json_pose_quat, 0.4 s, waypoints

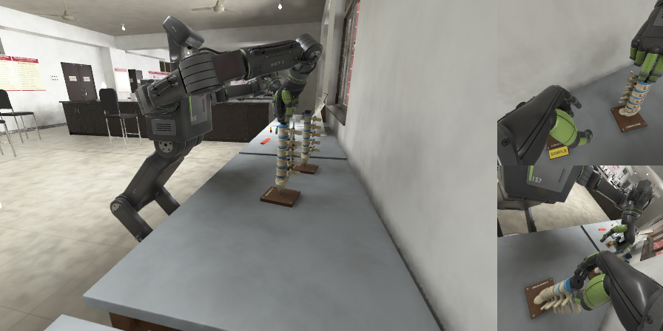R 483 -139 294, 0 1 -100, -47 88 0, 26, tips 16 26 123, 24 69 125, 6 66 124, -10 43 56, -22 42 51. L 456 73 291, -3 -41 -91, -100 7 0, 32, tips 15 -14 124, 15 -79 125, 7 -44 74, -10 -40 66, -22 -40 59. Base. Camera 565 -941 391, -24 92 -31, 97 25 -1
{"right": {"position": [0.483, -0.139, 0.294], "rotation": [0.003, -0.243, 0.970, 0.003], "gripper": 0.026, "thumb": [0.016, 0.026, 0.123], "index": [0.024, 0.069, 0.125], "middle": [0.006, 0.066, 0.124], "ring": [-0.010, 0.043, 0.056], "little": [-0.022, 0.042, 0.051]}, "left": {"position": [0.456, 0.073, 0.291], "rotation": [0.155, 0.665, -0.717, 0.143], "gripper": 0.032, "thumb": [0.015, -0.014, 0.124], "index": [0.015, -0.079, 0.125], "middle": [0.007, -0.044, 0.074], "ring": [-0.010, -0.040, 0.066], "little": [-0.022, -0.040, 0.059]}, "base": [0.000, 0.000, 0.000]}

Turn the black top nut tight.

{"right": {"position": [0.482, -0.137, 0.293], "rotation": [0.003, -0.498, 0.867, 0.001], "thumb": [0.016, 0.027, 0.124], "index": [0.024, 0.068, 0.125], "middle": [0.007, 0.065, 0.124], "little": [-0.021, 0.042, 0.051]}, "left": {"position": [0.456, 0.074, 0.290], "gripper": 0.033, "thumb": [0.015, -0.014, 0.125]}}
